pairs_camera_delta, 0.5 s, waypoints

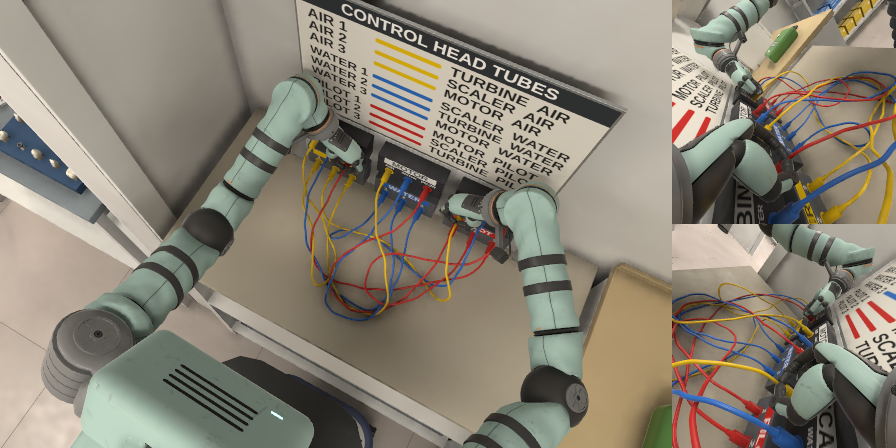R 233 -3 1057, 3 36 93, -81 -54 23, 0, tips 15 32 91, 16 43 93, 5 38 53. L 21 -111 1103, 3 35 94, -91 -38 17, 0, tips 15 -32 90, 16 -43 92, 6 -38 53. Base. Camera 1130, -1 -39 -92

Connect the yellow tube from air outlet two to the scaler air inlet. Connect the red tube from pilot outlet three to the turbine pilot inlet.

R: position x=+6 y=-8 z=+2 rotation rx=+0.2 ry=+0.0 rz=+0.1 grip=+1 thumb thumb_x=+3 thumb_y=+21 thumb_z=-15 index index_x=+5 index_y=-20 index_z=-18 middle middle_x=+0 middle_y=+0 middle_z=+1 | L: position x=+2 y=-7 z=+3 rotation rx=-0.1 ry=+0.0 rz=+0.0 thumb thumb_x=+3 thumb_y=-20 thumb_z=-15 index index_x=+5 index_y=+19 index_z=-17 middle middle_x=+0 middle_y=+0 middle_z=+0 | base forward=+0 left=+0 turn_left=+0.0
